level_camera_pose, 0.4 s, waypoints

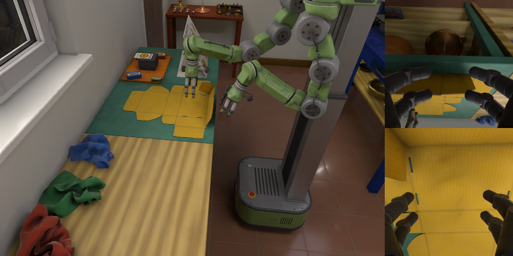R 10 794 1343, -1 100 1, -11 1 -99, 103, tips 18 -60 147, 18 59 147, -18 59 147, -18 -59 147. L 168 805 1164, -43 90 5, -11 0 -99, 51, tips 18 35 135, 18 -32 131, -18 -32 131, -18 32 131. Base. Camera 877, 1 62 78, 100 -2 0
R503699586499600501489501401103t500500500i500500500m500500500r500500500 L542701541457590505489500401051t500500500i500500500m500500500r500500500 B500500500

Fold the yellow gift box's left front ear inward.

R503706585500600501489501401115t500495500i500505500m500506500r500495500 L542701541457590505490500401042t500496498i500503499m500503499r500497499
